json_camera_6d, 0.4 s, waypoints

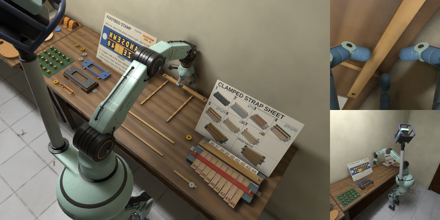R 117 -156 1495, 1 61 80, 65 -61 46, 46, tips 0 -31 133, 27 15 132, -27 16 133. Base. Camera 1954, 0 -61 -79
{"arm": {"position": [0.117, -0.156, 1.495], "rotation": [-0.763, -0.511, 0.397, 0.647, -0.610, 0.457], "gripper": 0.046, "thumb": [0.000, -0.031, 0.133], "index": [0.027, 0.015, 0.132], "middle": [-0.027, 0.016, 0.133]}, "base": [0.000, 0.000, 0.000]}

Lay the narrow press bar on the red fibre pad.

{"arm": {"position": [0.117, -0.134, 1.523], "rotation": [-0.762, -0.511, 0.397, 0.647, -0.610, 0.458], "gripper": 0.046, "thumb": [0.000, -0.030, 0.133], "index": [0.027, 0.015, 0.133], "middle": [-0.027, 0.016, 0.133]}, "base": [0.000, 0.000, 0.000]}
